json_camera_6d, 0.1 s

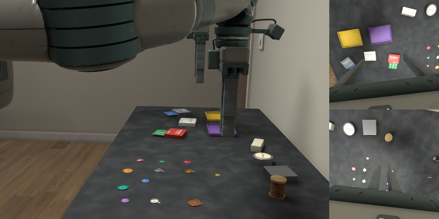R 127 39 663, -1 97 23, -6 23 -97, 20. L 114 -111 1079, -1 97 23, -6 23 -97, 128. Camera 1135, 1 -97 -23
{"right": {"position": [0.127, 0.039, 0.663], "rotation": [0.998, 0.026, -0.060, -0.064, 0.227, -0.972], "gripper": 0.020}, "left": {"position": [0.114, -0.111, 1.079], "rotation": [0.998, 0.027, -0.059, -0.063, 0.231, -0.971], "gripper": 0.128}}

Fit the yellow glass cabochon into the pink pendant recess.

{"right": {"position": [0.127, 0.067, 0.727], "rotation": [0.998, 0.028, -0.059, -0.064, 0.231, -0.971], "gripper": 0.021}, "left": {"position": [0.114, -0.111, 1.079], "rotation": [0.998, 0.025, -0.059, -0.063, 0.231, -0.971], "gripper": 0.128}}
